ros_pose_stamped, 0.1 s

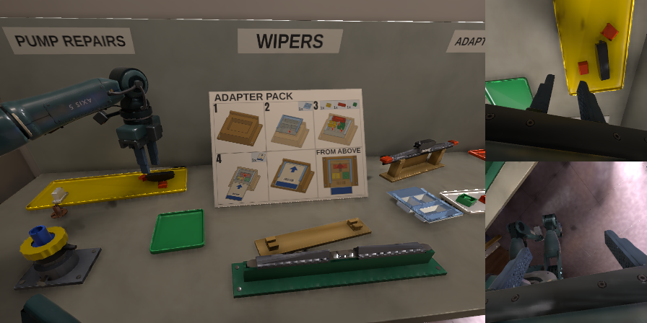R 285 -304 260, 0 0 -100, 0 -100 0, 110. L 460 463 101, 1 -1 -100, 97 24 0, 35. Base. Head 24 29. Camera 112 37 384, 80 36 -49, 41 -91 0
right_pose: {position: {x: 0.2852, y: -0.3037, z: 0.2599}, orientation: {x: -1.000, y: 0.001, z: 0.000, w: 0.000}}
right_gripper: {position: 0.1100}
left_pose: {position: {x: 0.4595, y: 0.4627, z: 0.1013}, orientation: {x: 0.615, y: 0.789, z: -0.001, w: 0.005}}
left_gripper: {position: 0.0353}
base: {forward: 0.0000, left: 0.0000, turn_left: 0.000}
head: {pan: 0.420, tilt: 0.508}

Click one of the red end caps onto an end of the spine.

left_pose: {position: {x: 0.4672, y: 0.5043, z: 0.1023}, orientation: {x: 0.492, y: 0.871, z: 0.001, w: 0.001}}
base: {forward: 0.0001, left: -0.0001, turn_left: 0.000}
